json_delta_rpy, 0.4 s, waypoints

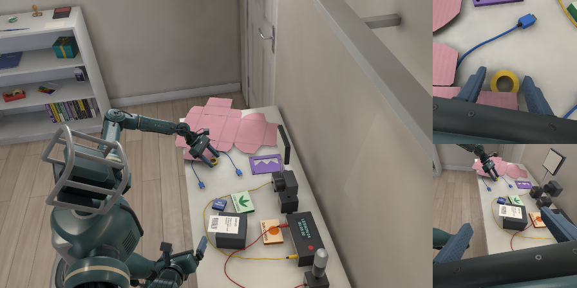R 313 -137 301, 31 87 -39, 91 -14 40, 110. L 461 485 19, 59 -34 -73, -51 -86 -1, 59. Base. Camera 377 -829 1342, 6 73 -68, 99 -14 -7

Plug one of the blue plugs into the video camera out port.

{"left": {"position": {"x": -0.5, "y": -0.6, "z": -0.3}, "grip": 0.50}, "base": {"forward": 0.1, "left": 0.0, "turn_left": 0.0}}
